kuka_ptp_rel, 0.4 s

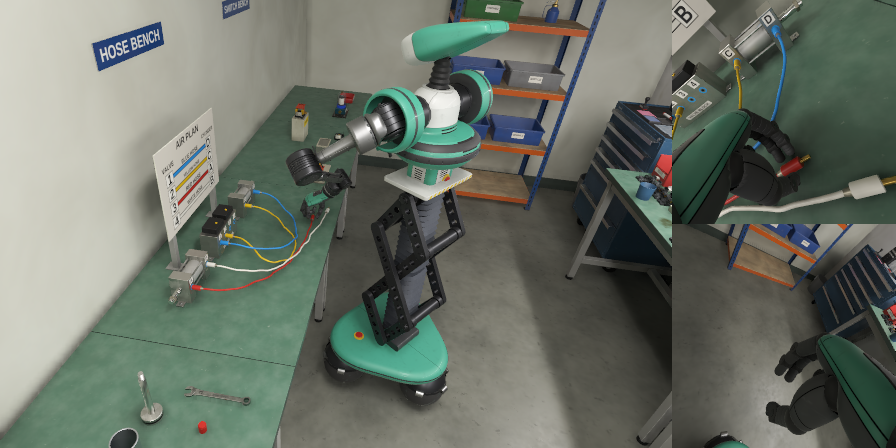R joints 58 56 -85 123 47 -115 153, 336 -264 171, -1 0 -100, 4 -100 0, 32, tips 15 23 125, 24 70 125, 6 70 125, -10 40 66, -21 39 60. L joints 46 52 -100 113 8 -84 129, 339 219 22, 5 -1 -100, -74 -67 -3, 20, tips 16 -30 124, 24 -65 125, 6 -63 125, -10 -40 66, -22 -39 59. Torso joints 401. Base. Camera -775 1231 992, 58 -60 -56, -69 -72 6

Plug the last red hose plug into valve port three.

R: PTP_REL {A1 0.03, A2 -0.13, A3 0.01, A4 -0.15, A5 0.03, A6 -0.04, A7 -0.05}
L: PTP_REL {A1 -0.61, A2 -0.51, A3 -0.08, A4 -1.39, A5 -0.48, A6 0.89, A7 0.30}
L: GRIP(7.7)
L: SET_thumb({thumb_x 0.2, thumb_y -3.0, thumb_z 0.0})
L: SET_index({index_x 0.0, index_y 4.8, index_z 0.1})
L: SET_middle({middle_x 0.0, middle_y 2.7, middle_z 0.2})
